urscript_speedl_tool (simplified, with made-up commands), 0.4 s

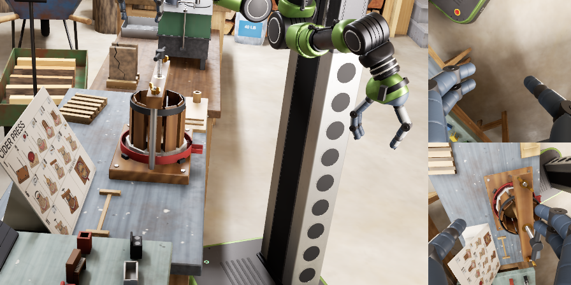R -189 477 1810, 5 100 -1, 99 -5 -10, 90, tips 0 -54 146, 12 53 147, -12 53 147. L 413 545 1188, 0 100 0, 84 0 -54, 63, tips 0 41 145, 12 -39 146, -12 -39 146. Base. Camera 905, 4 44 90, 100 -8 0

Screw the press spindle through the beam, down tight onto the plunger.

right: speedl(in_tool([0.002, -0.001, 0.001, 0.00, 0.00, 0.00]), a=5)
right: rq_move(74)
right: set_thumb([0.000, 0.000, 0.000])
right: set_index([0.000, 0.000, 0.000])
right: set_middle([0.000, 0.000, 0.000])
left: speedl(in_tool([0.001, 0.000, 0.000, 0.00, 0.00, 0.00]), a=5)
left: rq_move(127)
left: set_thumb([0.000, 0.000, 0.000])
left: set_index([0.000, 0.000, 0.000])
left: set_middle([0.000, 0.000, 0.000])
set_base([0.000, 0.000, 0.000])
